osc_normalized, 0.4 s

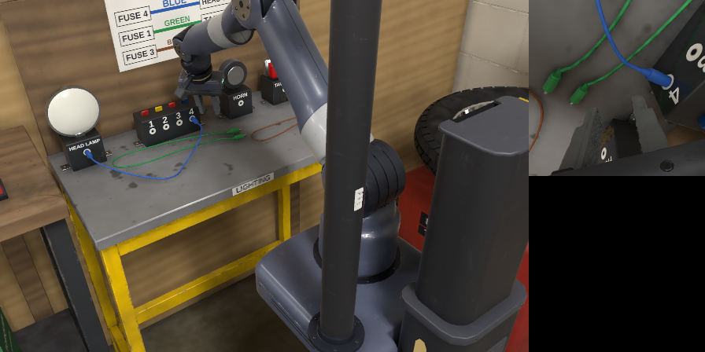R 679 -24 936, 24 -24 -94, 71 70 0, 32. Base. Camera -443 515 1541, 70 -44 -56, -55 -83 -4

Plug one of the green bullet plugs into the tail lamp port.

[-0.047, -0.086, -0.043, -0.020, -0.013, -0.455, 0.41, 0.000, 0.000, 0.000]
